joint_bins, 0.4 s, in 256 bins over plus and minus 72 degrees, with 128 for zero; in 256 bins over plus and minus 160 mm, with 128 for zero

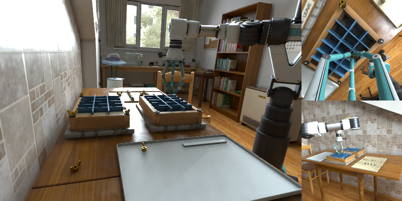R joints 72 103 -71 133 90 -83 -113, 364 -493 116, 1 0 -100, -82 58 -1, 10, tips 0 -10 199, 10 6 199, -11 7 199. Torso joints 272. Base. Camera 1143 -178 288, -85 -47 -26, -49 87 5

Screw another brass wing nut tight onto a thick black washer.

130 153 113 137 127 140 74 0 128 128 128 128 128 128 128 128 128 129 128 128 128
